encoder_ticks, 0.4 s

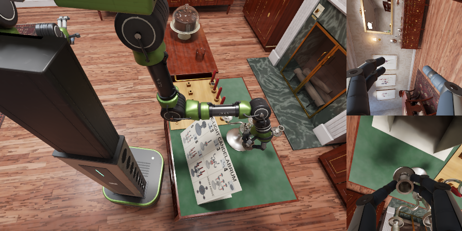R joints 89 7 97 -26 -75 -135, 47 -698 1019, 4 0 -100, 68 73 3, 24, tips 0 -22 144, 12 21 146, -12 19 146. L joints 14 -19 140 0 -81 0, 501 326 1232, 95 24 -18, -17 -4 -98, 80, tips 0 49 146, 12 -48 147, -12 -48 147. Torso joints 824. Base. Camera -347 -345 1817, 53 5 -85, 12 -99 2
3062,2130,3149,1757,1193,509,24,0,-22,144,12,21,146,-12,19,146,2207,1830,3640,2044,1126,2049,80,0,49,146,12,-48,147,-12,-48,147,824,0,0,2048

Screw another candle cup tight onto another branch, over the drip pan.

3091,2101,3182,1890,1293,276,5,0,0,135,12,3,139,-12,1,139,2207,1830,3640,2045,1126,2049,80,0,49,146,12,-48,146,-12,-48,146,824,0,0,2048
